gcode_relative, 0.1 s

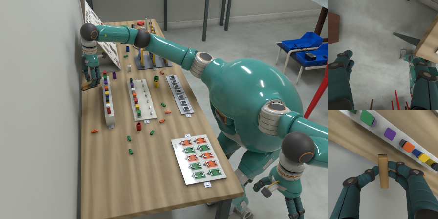R 620 -387 915, 12 0 -99, -29 96 -4, 14, tips 0 -15 145, 12 16 146, -12 16 146. L 375 494 915, -1 0 -100, 0 -100 0, 126, tips 0 75 145, 12 -74 147, -12 -74 147. Base. Camera 883 767 1640, -38 -69 -61, -87 49 0

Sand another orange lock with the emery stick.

T1 G91 G1 X-6.6 Y-21.8 Z-0.9 A-0.1 B0.0 C-10.9 S0.0
